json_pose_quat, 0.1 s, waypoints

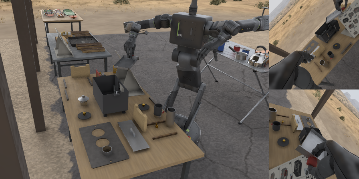R 452 -244 327, -1 4 -100, 97 24 0, 26, tips 16 27 124, 24 69 125, 7 68 125, -10 43 56, -22 42 51. L 454 338 445, 0 0 -100, -70 71 0, 96, tips 15 12 123, 21 -106 124, 4 -106 125, -13 -107 122, -28 -104 102. Base. Camera 1768 763 883, -72 -53 -45, -61 79 4
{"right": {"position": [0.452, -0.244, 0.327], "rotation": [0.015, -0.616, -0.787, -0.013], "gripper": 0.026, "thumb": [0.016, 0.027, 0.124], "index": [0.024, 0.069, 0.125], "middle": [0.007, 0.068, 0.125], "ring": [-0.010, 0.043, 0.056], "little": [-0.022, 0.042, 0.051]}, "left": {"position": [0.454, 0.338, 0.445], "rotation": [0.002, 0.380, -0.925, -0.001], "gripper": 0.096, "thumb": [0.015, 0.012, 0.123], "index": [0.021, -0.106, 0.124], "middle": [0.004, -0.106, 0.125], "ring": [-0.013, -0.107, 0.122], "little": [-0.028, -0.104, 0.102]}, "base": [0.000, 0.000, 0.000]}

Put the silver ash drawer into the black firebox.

{"right": {"position": [0.437, -0.192, 0.327], "rotation": [0.017, -0.657, -0.754, -0.013], "gripper": 0.011, "thumb": [0.018, 0.056, 0.113], "index": [0.022, 0.052, 0.120], "middle": [0.006, 0.050, 0.116], "ring": [-0.010, 0.042, 0.056], "little": [-0.021, 0.041, 0.052]}, "left": {"rotation": [0.001, 0.384, -0.923, 0.000]}}
